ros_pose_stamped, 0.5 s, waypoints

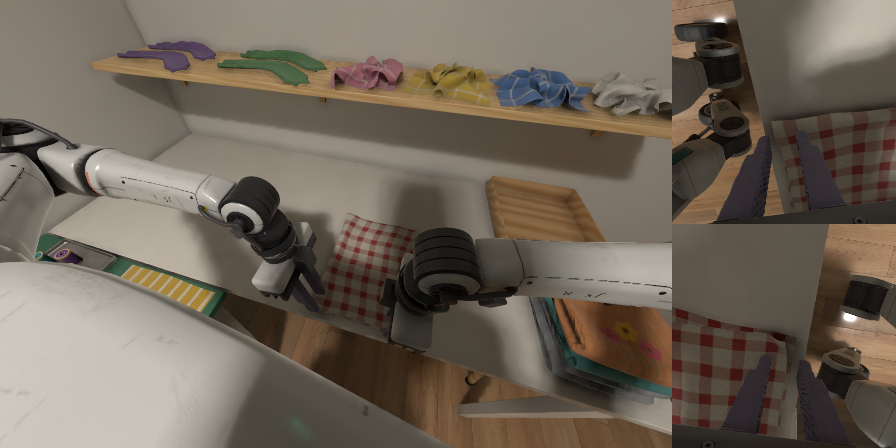R 315 -13 818, 5 4 -100, -99 -12 -5, 29. L 297 148 824, 2 -29 -96, 99 12 -2, 28. Base. Head 24 49. Camera 141 32 1285, 60 26 -76, 41 -91 0
right_pose: {position: {x: 0.3147, y: -0.0132, z: 0.8182}, orientation: {x: -0.749, y: 0.662, z: -0.005, w: 0.030}}
right_gripper: {position: 0.0294}
left_pose: {position: {x: 0.2972, y: 0.1484, z: 0.8244}, orientation: {x: 0.656, y: 0.740, z: -0.105, w: 0.104}}
left_gripper: {position: 0.0282}
base: {forward: 0.0000, left: 0.0000, turn_left: 0.000}
head: {pan: 0.418, tilt: 0.860}

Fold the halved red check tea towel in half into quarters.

right_pose: {position: {x: 0.3146, y: -0.0108, z: 0.7939}, orientation: {x: -0.748, y: 0.663, z: -0.006, w: 0.034}}
left_pose: {position: {x: 0.2976, y: 0.1484, z: 0.8245}, orientation: {x: 0.656, y: 0.740, z: -0.105, w: 0.104}}
